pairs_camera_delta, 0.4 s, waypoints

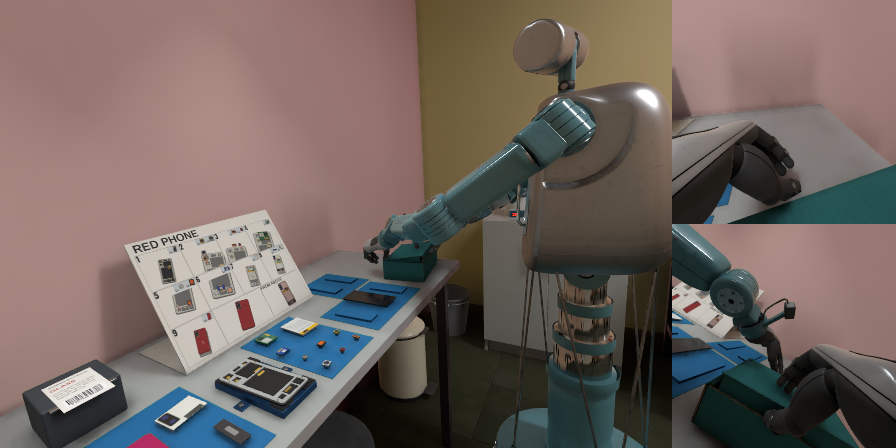R 304 82 1224, -42 91 5, -84 -41 35, 36, tips 15 21 125, 21 72 126, 4 72 126. L 160 125 1286, 31 64 70, 92 -1 -40, 16, tips 15 -31 125, 21 -61 125, 4 -61 125. Base. Camera 433, -9 -98 -19

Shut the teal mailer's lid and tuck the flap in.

R: position x=+4 y=+11 z=+0 rotation rx=-2.5 ry=+1.3 rz=-5.2 grip=-2 thumb thumb_x=+0 thumb_y=+1 thumb_z=+0 index index_x=+0 index_y=+0 index_z=+0 middle middle_x=+0 middle_y=-4 middle_z=-1 | L: position x=+0 y=+0 z=+0 rotation rx=+0.1 ry=-0.1 rz=+0.1 grip=-1 thumb thumb_x=+0 thumb_y=-2 thumb_z=+0 index index_x=+0 index_y=-1 index_z=-1 middle middle_x=+0 middle_y=+0 middle_z=-1 | base forward=+0 left=+0 turn_left=+0.0
